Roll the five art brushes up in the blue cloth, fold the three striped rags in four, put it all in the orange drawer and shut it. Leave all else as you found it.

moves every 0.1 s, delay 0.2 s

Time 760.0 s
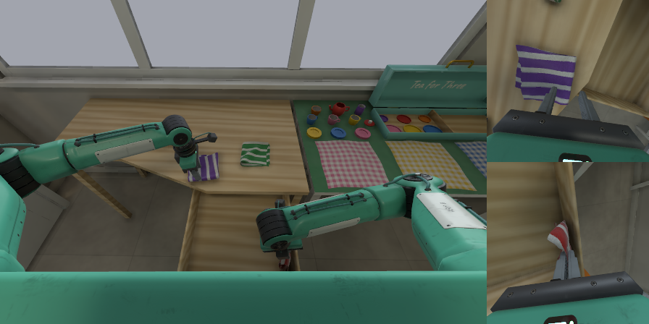C552 R534669292531595500595469501003e607609312 L458652358510599501514500401044e374586308 E500552

R490504500500500498500e482497511
R490504499500500498500e482497511
R490503499500500497500e481497511
R490503499500500497500e480496510
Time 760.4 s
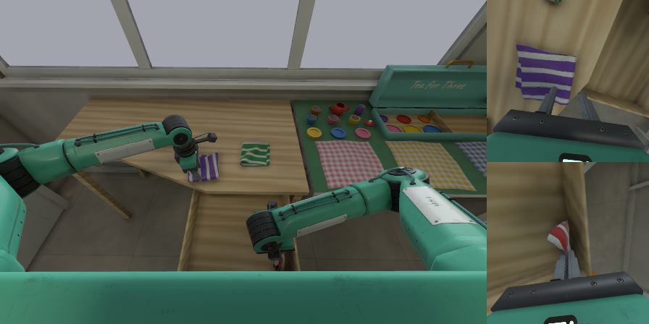C552 R530671292533594500594467501003e600608316 L458652358510599501514500401044e374586308 E500552

R489503499500500497500e479496510
R489504499501500497500e479496510
R489504499501500497500e479497509
R490504499500500497500e480497508
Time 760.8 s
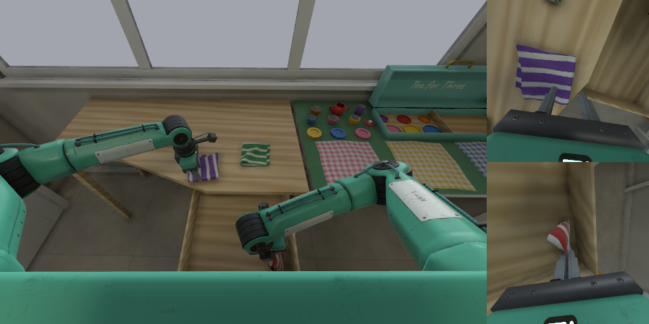C552 R525673292538592500592462501003e591607320 L458652358510599501514500401044e374586308 E500552

R494502499e488498505
Re495498502
hold
hold
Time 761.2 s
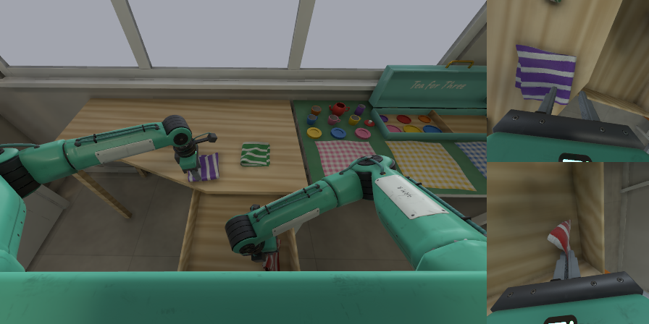C552 R522674292541591500591459501003e585606322 L458652358510599501514500401044e375585308 E500552

hold
hold
R500500499
R497502499500500498500e491499503
R493505499500500497500e482497506
